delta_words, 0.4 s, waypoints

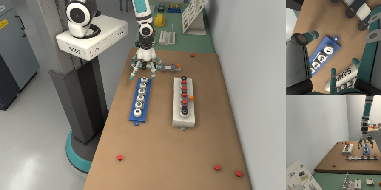R 14 686 923, 0 100 0, 92 0 -40, 123, tips 0 -71 147, 112 -37 129, 41 56 147, -40 56 147, -113 -37 129. Base. Camera 1620, 0 69 72, 100 0 0

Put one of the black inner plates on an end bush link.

R right 9 down 6 away 24 ccw 3 close 29t500511500i500500500m490486500r511486500l500501500
